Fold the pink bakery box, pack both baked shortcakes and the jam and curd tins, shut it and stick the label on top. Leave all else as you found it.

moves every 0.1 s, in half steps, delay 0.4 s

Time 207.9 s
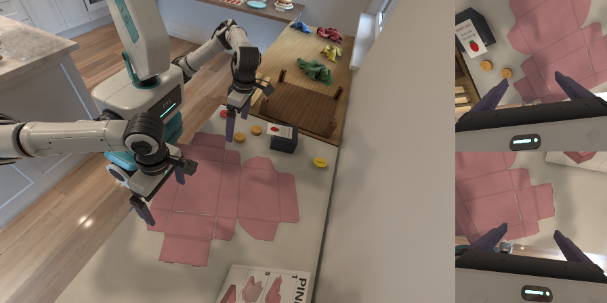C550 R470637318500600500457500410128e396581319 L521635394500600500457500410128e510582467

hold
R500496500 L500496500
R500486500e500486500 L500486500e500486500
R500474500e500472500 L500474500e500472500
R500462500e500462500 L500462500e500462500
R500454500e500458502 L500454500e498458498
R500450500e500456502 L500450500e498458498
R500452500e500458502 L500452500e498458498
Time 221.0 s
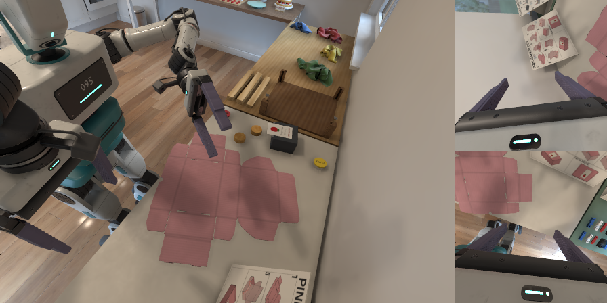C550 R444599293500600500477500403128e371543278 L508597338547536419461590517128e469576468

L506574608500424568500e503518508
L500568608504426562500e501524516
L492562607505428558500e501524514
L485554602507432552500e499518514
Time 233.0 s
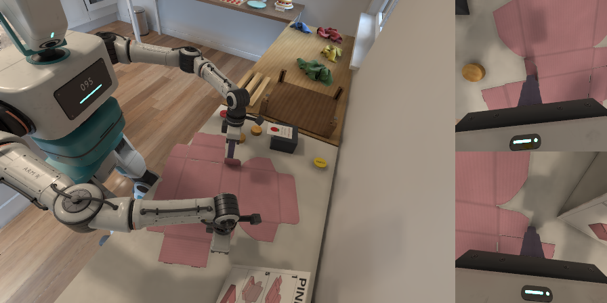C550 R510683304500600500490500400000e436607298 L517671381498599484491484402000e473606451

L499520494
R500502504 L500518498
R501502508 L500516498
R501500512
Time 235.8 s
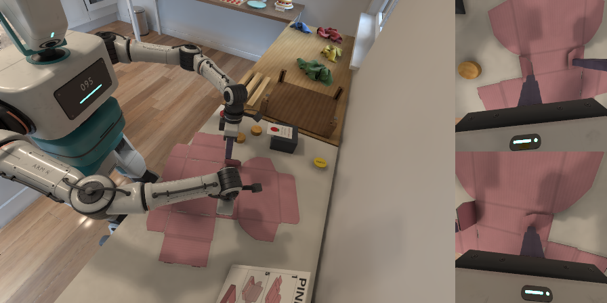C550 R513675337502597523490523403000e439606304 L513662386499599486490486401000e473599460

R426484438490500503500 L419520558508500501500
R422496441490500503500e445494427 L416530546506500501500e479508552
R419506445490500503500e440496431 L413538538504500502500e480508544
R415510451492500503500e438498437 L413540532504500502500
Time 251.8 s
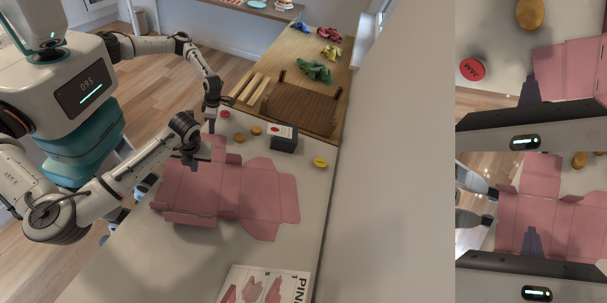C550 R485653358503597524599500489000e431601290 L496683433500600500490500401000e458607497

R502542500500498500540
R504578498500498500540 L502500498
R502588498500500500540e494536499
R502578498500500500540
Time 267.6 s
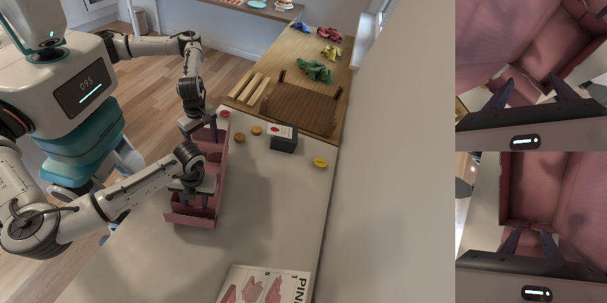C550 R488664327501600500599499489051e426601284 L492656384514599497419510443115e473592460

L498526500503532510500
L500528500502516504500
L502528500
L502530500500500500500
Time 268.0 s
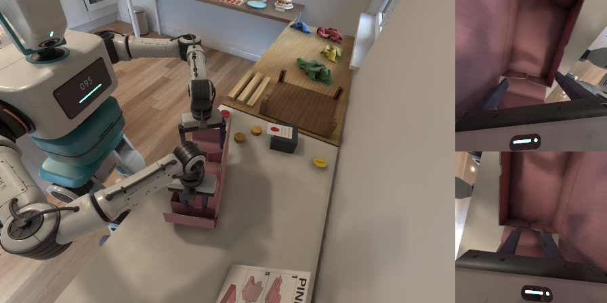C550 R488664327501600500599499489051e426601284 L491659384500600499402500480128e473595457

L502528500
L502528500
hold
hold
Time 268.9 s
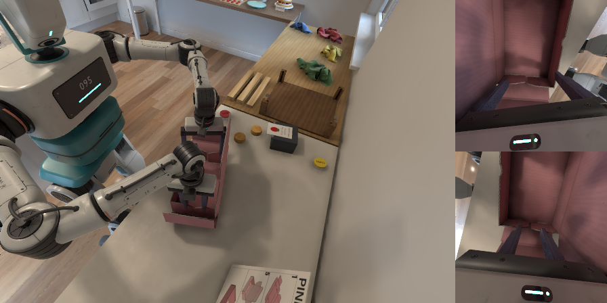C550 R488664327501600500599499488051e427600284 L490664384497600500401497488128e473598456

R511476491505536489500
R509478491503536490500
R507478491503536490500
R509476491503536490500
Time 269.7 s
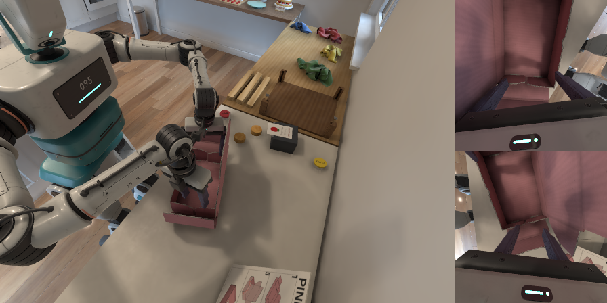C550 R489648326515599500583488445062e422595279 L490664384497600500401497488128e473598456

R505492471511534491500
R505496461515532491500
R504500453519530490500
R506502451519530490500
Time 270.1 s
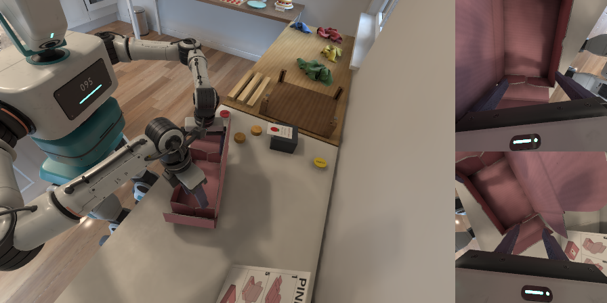C550 R491642324523597498564483425062e419592276 L490664384497600500401497488128e473597456

R506504451519530490500
R506504451519530490500
R503504449521528490500
R503504449521528490500
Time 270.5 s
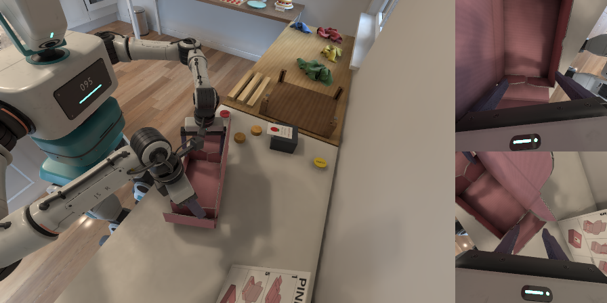C550 R491641315531595504543489410062e410595269 L490664384497600500401497488128e473597456

R506510451519528490500
R509540465521520492500
R512572479523512492500
R511590487523506492500
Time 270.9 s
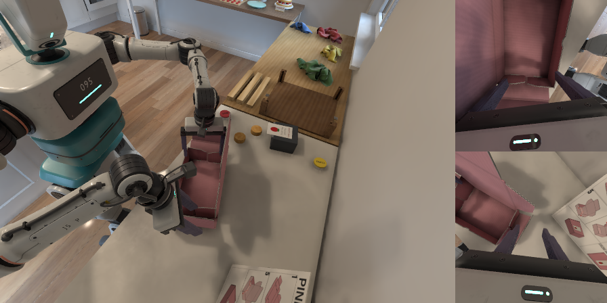C550 R491641304540591510521502402062e399598263 L490664384497600500401497488128e473597456

R511594493523502490500
R512596495521500492500e476530498
R512592499521498492500e486526501
R512568517520498494500e496528504
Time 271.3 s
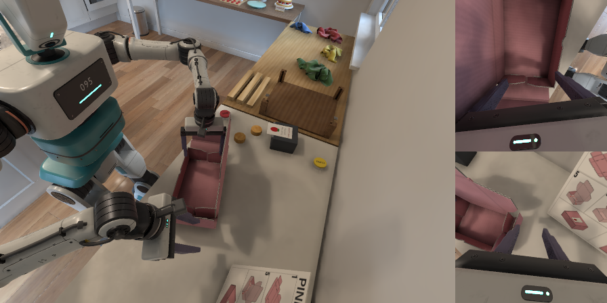C550 R493652298547586519508517402062e390605260 L490664384497600500401497488128e473597456

R511538537516496497500
R515500551520488496500
R515476555528482495500
R515466553528482497500
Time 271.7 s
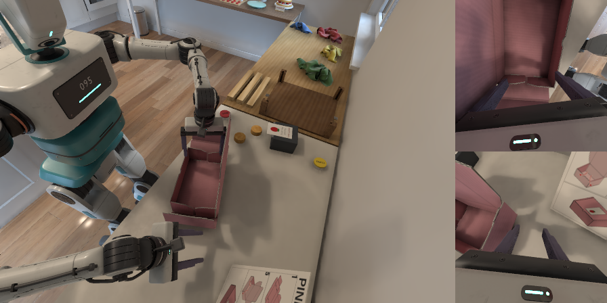C550 R495669297552579532510531406062e387610260 L490664384497600500401497488128e473596456

R515462555524484498500
R513458553518490498500
R511460553510496499500
R511474559504498498500
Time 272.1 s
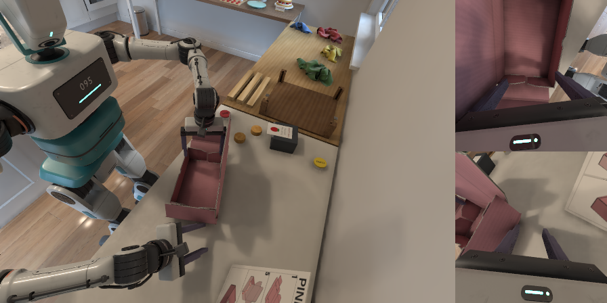C550 R497670308550570551520548415061e391616263 L490664384497600500401497488128e473597456

R512492565497500494500e516494505
R513508553489506493500
R512518539483512491500
R508524525479516488500
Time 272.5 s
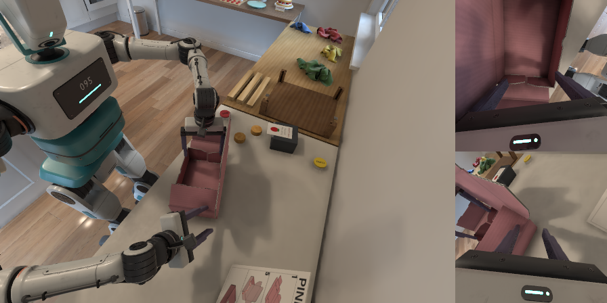C550 R499661320548563561526556422061e394616264 L490664384497600500401497488128e473597456

R505526512475518486500
R504524500473520486500
R506524495473522488500
R505524491473524488500
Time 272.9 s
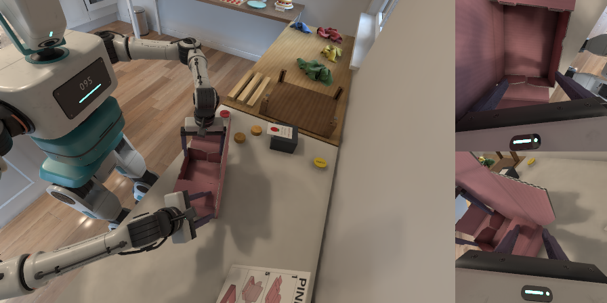C550 R501662331555565552525547415062e396614264 L490664384497600500401497488128e473596456

R505524488475526486500
R505524484475526486500
R504524482475526488500
R504524480475526488500
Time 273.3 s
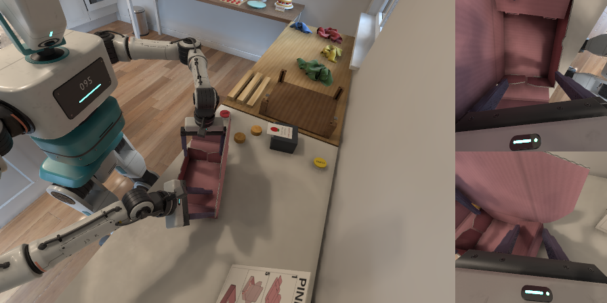C550 R501666332567567533517529406062e397615265 L490664384497600500401497488128e473597456

R502526482477526490500
R501526488485516493500
R501528494
R500530496
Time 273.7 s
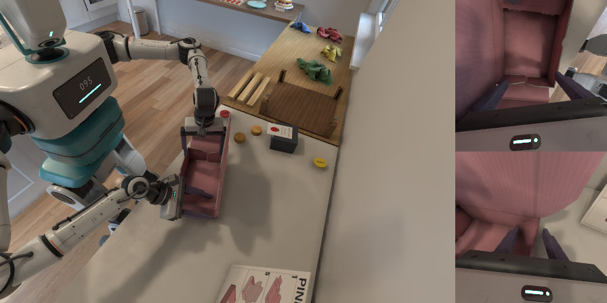C550 R501671329578562503498508400062e401625270 L490664384497600500401497488128e473596456

R500528498
R500528498
hold
hold
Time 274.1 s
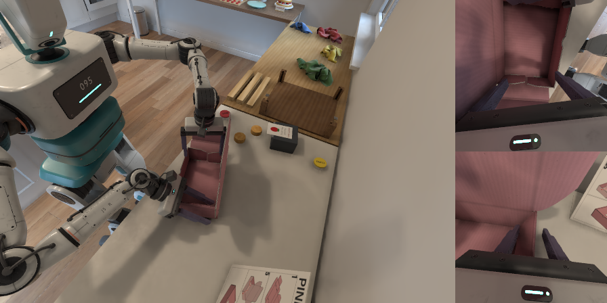C550 R501676327581558490488500401062e402630273 L490664384497600500401497488128e473596456

hold
R504514496499500494460
R506508495499500494460
R506506495499500494460
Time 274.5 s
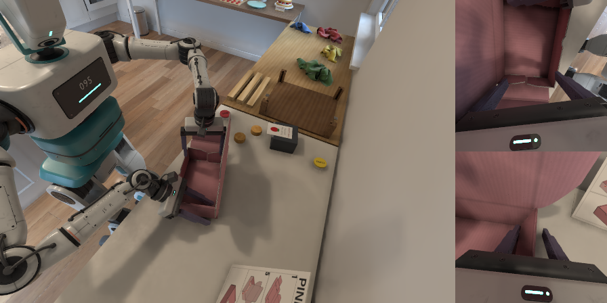C550 R501677327579561491488500401062e403630274 L490664384497600500401497488128e473597456

hold
R505510493500500496460
hold
R505510489498502496500
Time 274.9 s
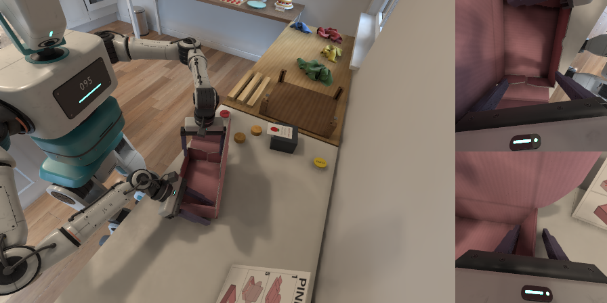C550 R501676327579560491489500401046e403630274 L490664384497600500401497488128e473597456

hold
R503516490
R504522496
R502528498
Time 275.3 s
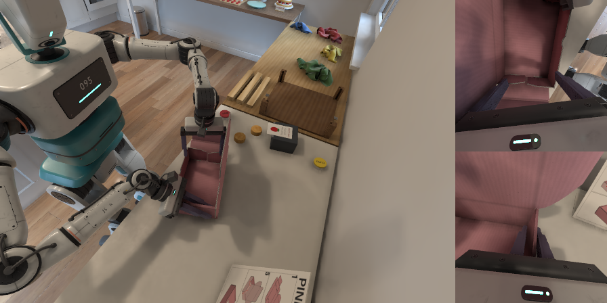C550 R501677328579560491489500401023e403630274 L490664384497600500401497488128e473597456

R500534498
R500542498
R498546500
R498548500e492514503
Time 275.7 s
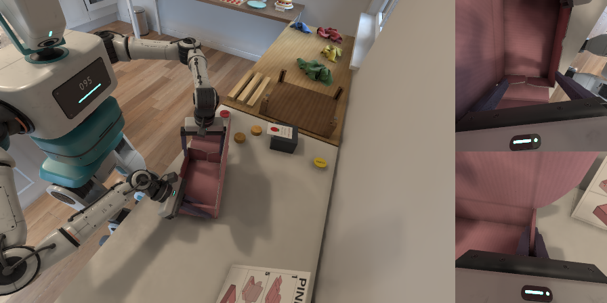C550 R501677327579560490488500401009e402630273 L490664384497600500401497488128e473597456

hold
hold
hold
hold
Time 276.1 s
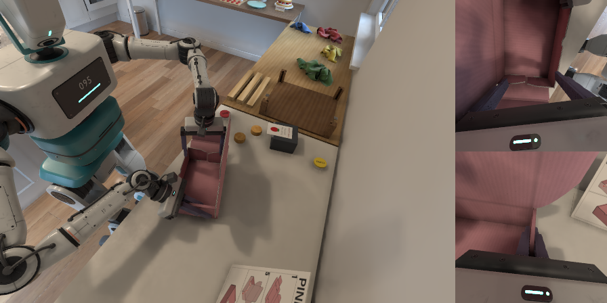C550 R501677327580560490488500401008e402630273 L490664384497600500401497488128e473597456

R498548500500500498505
R496550500
R496552500
R496554500
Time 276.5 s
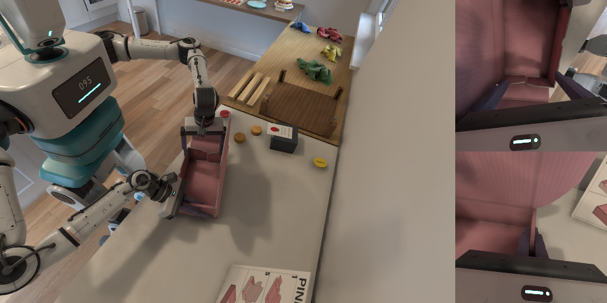C550 R501677327580560490488500401008e403630273 L490664384497600500401497488128e473597456

R496550498
R500544498
hold
hold
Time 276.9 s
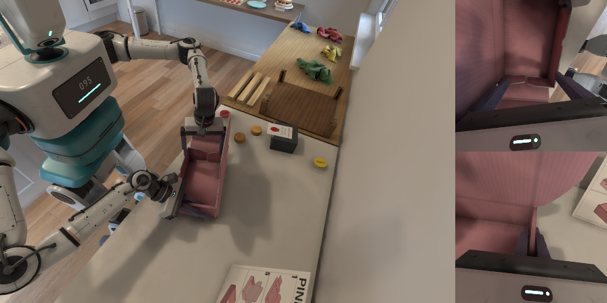C550 R500679327578561491488500401013e403630274 L490664384497600500401497488128e473597456

R500538496 L506490503500498498460
R498534496 L511456509500494496460
R500530496 L517438512497484492460
R500530496 L517446512497474488500
L521462514497468486460
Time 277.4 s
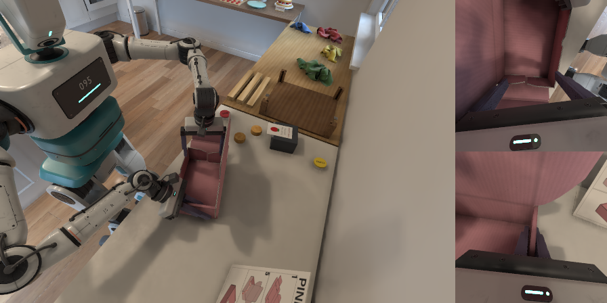C550 R500679327578562491489499401013e403629274 L490664384497600500401497488128e473597456

L521470514495466484474
L521472514495468484500
L521472514495468484500
L522474516495466486500
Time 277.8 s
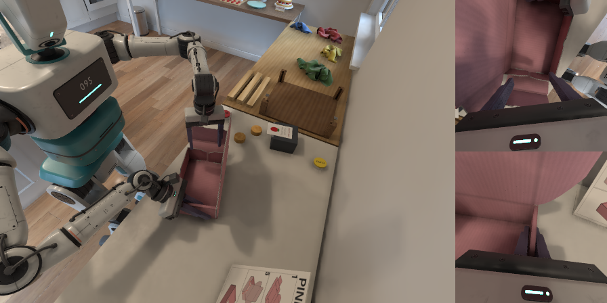C550 R500679327577563491489500401013e403629273 L493652387504600498404504474088e473590462

L520476520493466487500
L518482526489468489500
L517490533485470491500
L516498539483470493500
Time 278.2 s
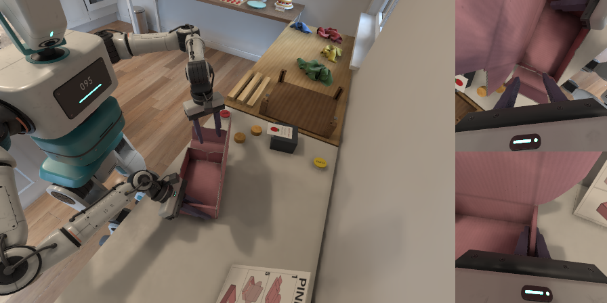C550 R500679327577563491489500401013e403629273 L497645391517598496414513450062e471587467

L516502543480470496500e478508564
L516504545480470496500
L516504545480470496500
L516504545480472496500
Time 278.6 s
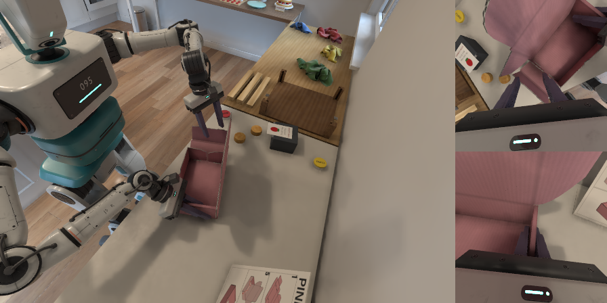C550 R500679327577563491489500401013e403629273 L501641397527596492430514430062e469588477

L516502545480472496500
L516506543478470496500
L516518541478474496500
L514548527478484496500
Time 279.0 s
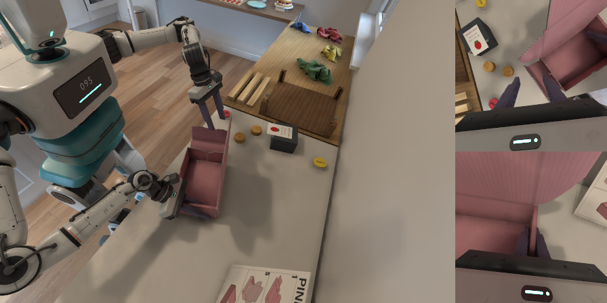C550 R500679327577563491489500401013e403629273 L504642407533593484449503414062e462591492

L515578511476492496500
L514594503476498498500
L512596501478500498500e465532531
L510594501478500498500e470528523
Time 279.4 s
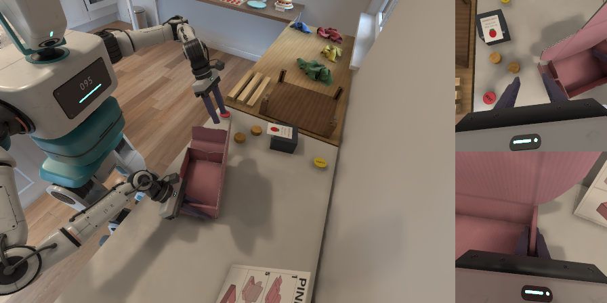C550 R500679327577563491489500401013e403629273 L507644417541588476467490406062e453596504

L510588495478500498500e476528518
L506558475480504500500
L500520452482508502500
L499490440478512502500
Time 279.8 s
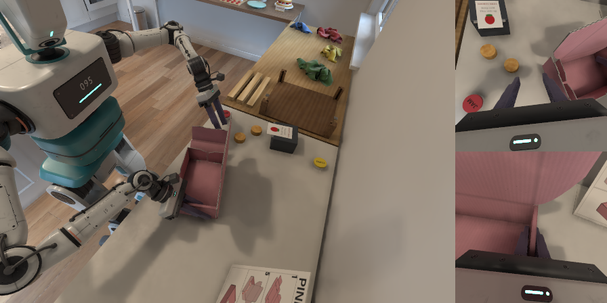C550 R500679327577563491489500401013e403629273 L509661418542583463468475408062e447602510

L501474440474516502500
L503462445474516502500
L501458446476514502500
L499456444484510501500
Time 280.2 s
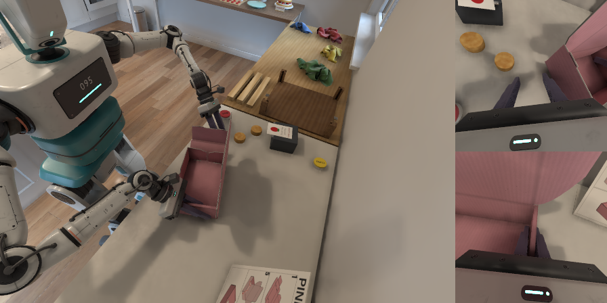C550 R500679327577563491489500401013e403629273 L509673411541575447465460416062e446608510

L497462444492506501500
L494478438498502498500
L494496434502498496500e535502463
L497510444509494491500
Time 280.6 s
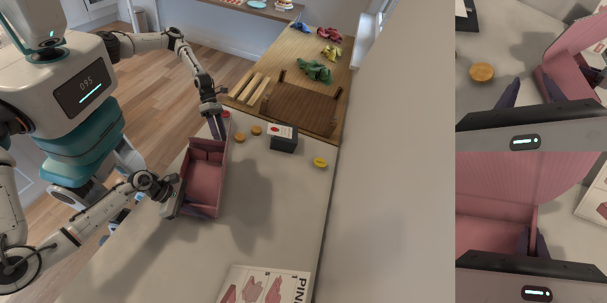C550 R500679327577563491489500401013e403629273 L509665400533564431457445428062e448608508

L500520460515488487500
L502524478518484482500
L503524490522480480500
L506524497524478480500
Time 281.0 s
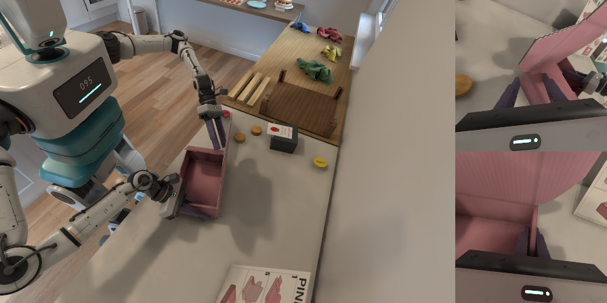C550 R500679327577563491489500401013e403629273 L508661387534563430455446429061e455609500

L506522501524476480500
L507524507522476482500
L507526509522476482500
L507528513522474482500
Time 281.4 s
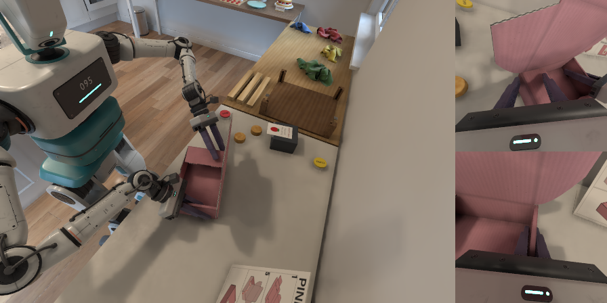C550 R500679327577563491489500401013e403629273 L508665382551566445459463417062e460615491

L505526516523474484500
L503526516521474484500
L503526516521476484500e510520437
L503526510513484491500
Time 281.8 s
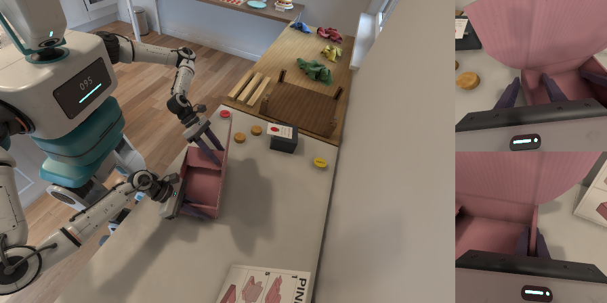C550 R500679327577563491489500401013e403629273 L509669383569565467471483406062e464621479

L502526504
L500530502
L498528500
L498528502
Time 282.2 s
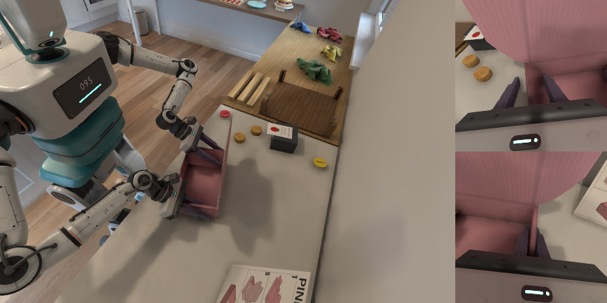C550 R500679327577563491489500401013e403629274 L509673387580559489487499401062e466626467

L500524502
hold
hold
L506512501501502492460
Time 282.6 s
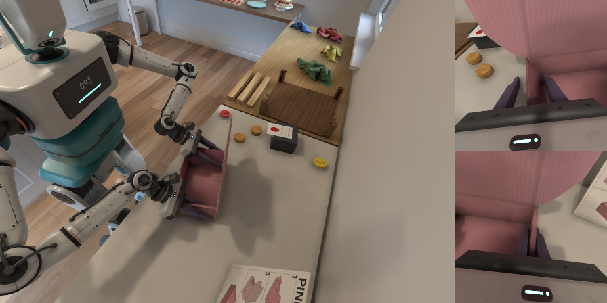C550 R500679327577563491489500401013e403629274 L509677387580560490489499401062e465627467

L508506501501502492460
L508506503499500492460
L508506503
hold
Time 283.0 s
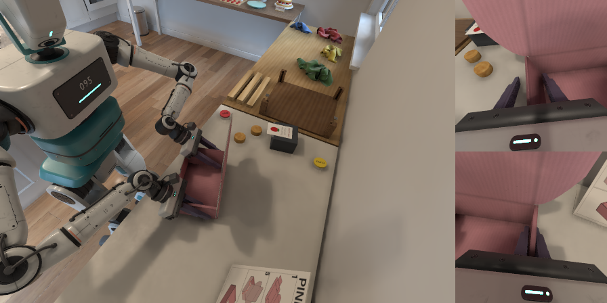C550 R500679327577563491489500401013e403629274 L508677387578561490488499401062e465627467

L508510503502502496467
L509510507502500496500
hold
L507516507
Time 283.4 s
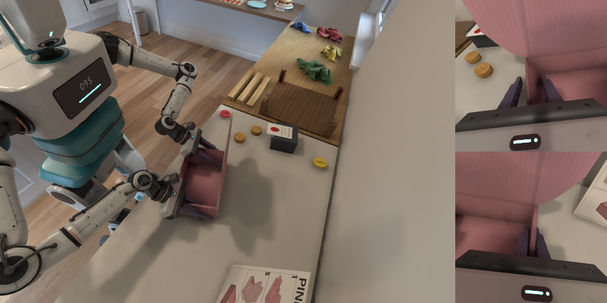C550 R500679327577563491489500401013e403629274 L508677386579560490488499401029e465627467

L504520500
L504526500
L502532500500500496497
L500540500
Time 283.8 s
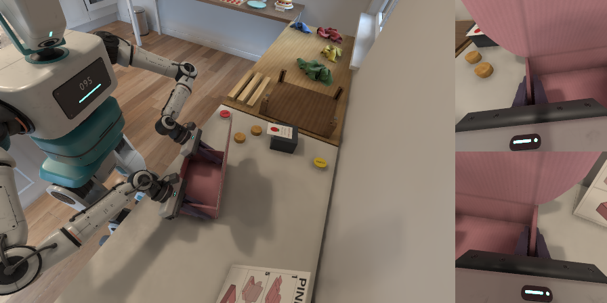C550 R500679327577563491489500401013e403629274 L508677387579561490488500401010e465627468

L500544500
hold
L500544500
hold
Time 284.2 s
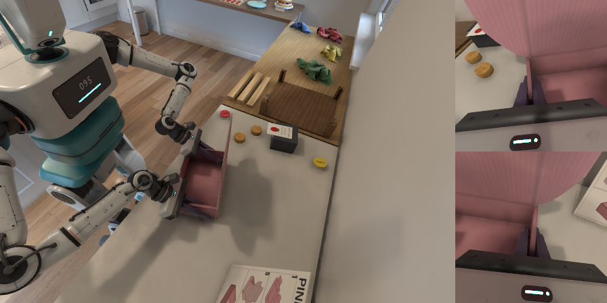C550 R500679327577563491489500401013e403629274 L509677387579560490488499401009e465628468

hold
hold
hold
L500540498499502494504
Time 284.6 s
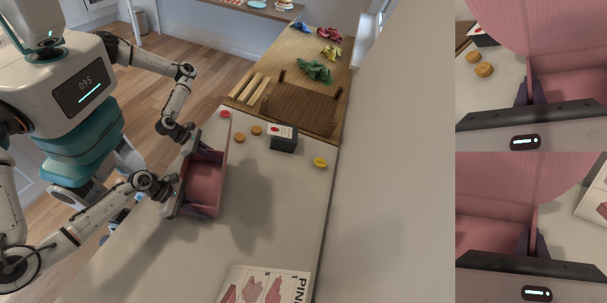C550 R500679327577563491489500401013e403629274 L509677387579560490488500401009e465628468

L500542498
L500542498
L500542500
L502538502e493516495
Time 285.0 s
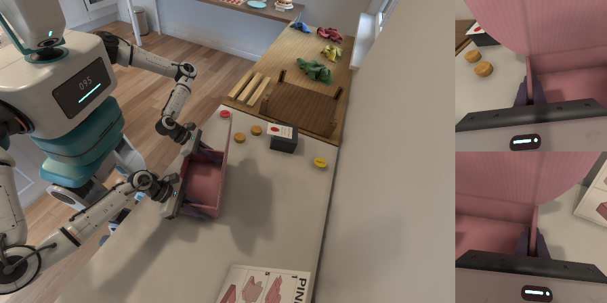C550 R500679327577563491489500401013e403629274 L508678387579561490488500401009e465628468

L502538502
hold
hold
R504518496499502488540 L506522503501498486540
